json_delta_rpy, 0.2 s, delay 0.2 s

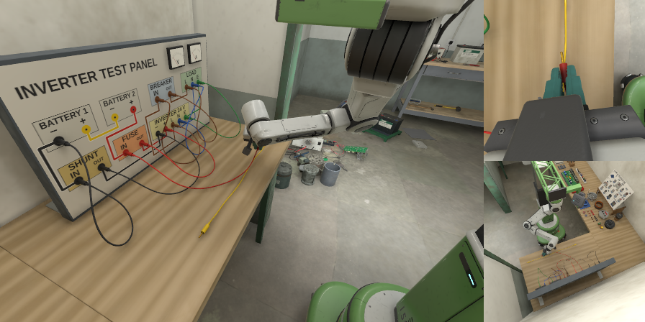R 616 -256 65, 9 -57 -82, -99 -16 1, 10. Base. Camera 388 475 518, 31 -76 -57, -91 -41 5

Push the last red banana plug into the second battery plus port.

{"arm": {"position": {"x": 27.2, "y": 20.0, "z": 26.1}, "rotation": {"roll": 0.0, "pitch": 0.0, "yaw": 8.0}, "grip": 0.00}}
